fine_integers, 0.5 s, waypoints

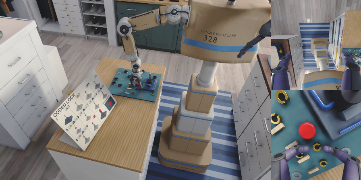R 72 -494 18, 0 0 -100, 60 80 0, 31, tips 0 -24 130, 0 23 131. L 396 82 616, 1 0 -100, 0 -100 0, 126, tips 0 75 146, 0 -74 147. Base. Camera 1119 -257 1062, -69 -16 -70, -22 98 -1
7221,-49393,1765,-9869,-29788,3,3085,0,-2399,13004,0,2346,13069,39619,8233,61607,-31412,35,-203,12610,0,7454,14602,0,-7408,14654,0,0,0

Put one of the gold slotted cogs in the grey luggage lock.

7228,-49304,542,-9879,-29789,-3,3129,0,-2395,13005,0,2400,13078,39619,8225,61612,-31414,33,-202,12610,0,7454,14602,0,-7408,14654,3,0,3
